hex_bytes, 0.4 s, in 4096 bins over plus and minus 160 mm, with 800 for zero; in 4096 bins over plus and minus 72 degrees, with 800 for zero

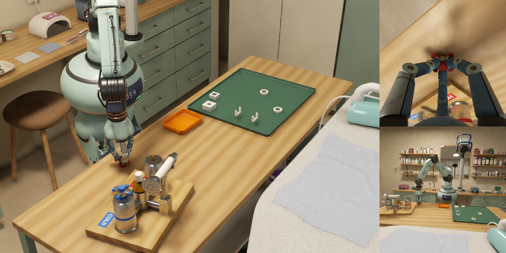R -242 958 1323, 0 100 0, 99 0 -14, 13, tips 0 -15 146, 13 7 146, -12 7 146. Base. Camera 996, -1 54 84, 100 2 0

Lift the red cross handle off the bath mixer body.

7FD8007EE800800800E978007718398A886385976E84B84E800800800
